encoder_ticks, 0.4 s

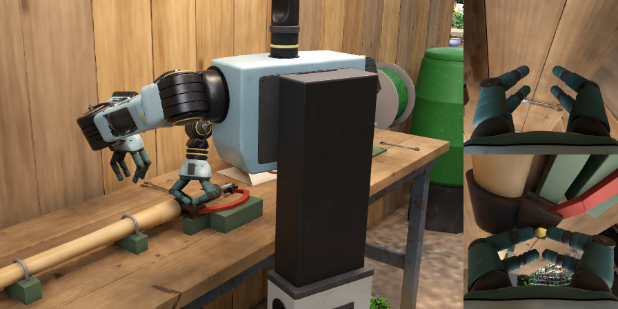R joints 66 9 -93 92 -99 73 35, 325 97 74, -24 23 -95, -69 -73 0, 12, tips 19 -14 109, 19 14 109, -19 10 107, -19 -10 107. L joints 65 27 -67 67 66 -90 -109, 571 178 108, -1 -2 -100, 81 59 -2, 34, tips 19 25 131, 19 -25 131, -19 -25 131, -19 25 131. Torso joints 789. Base. Camera -994 736 681, 83 -48 -30, -50 -87 0
2800,2152,990,3095,926,2875,2448,12,19,-14,109,19,14,109,-19,10,107,-19,-10,107,2782,2354,1290,2811,2799,1021,813,34,19,25,131,19,-25,131,-19,-25,131,-19,25,131,789,0,0,2048

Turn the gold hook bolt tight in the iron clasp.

2744,2203,998,3235,621,2841,3266,10,19,-13,109,19,13,108,-19,13,109,-19,-13,108,2782,2354,1290,2811,2799,1020,813,34,19,26,131,19,-26,131,-19,-25,131,-19,25,131,789,0,0,2048
